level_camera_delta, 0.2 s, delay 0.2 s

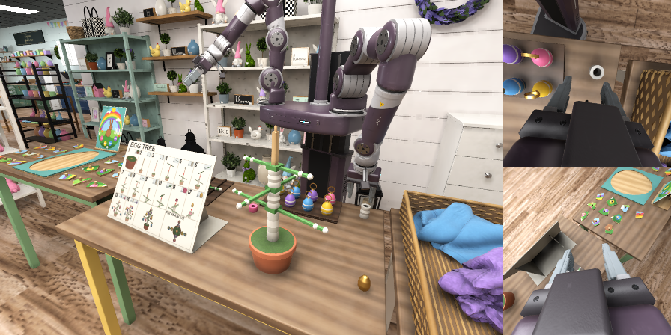R -282 44 1151, -71 66 -25, -33 0 94, 56. L 378 414 774, 16 94 29, 86 1 -51, 57. Base. Camera 1269, 0 36 93, 100 1 0

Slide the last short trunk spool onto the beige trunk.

R500500500500500500500 L514507497514527484500 B500500500
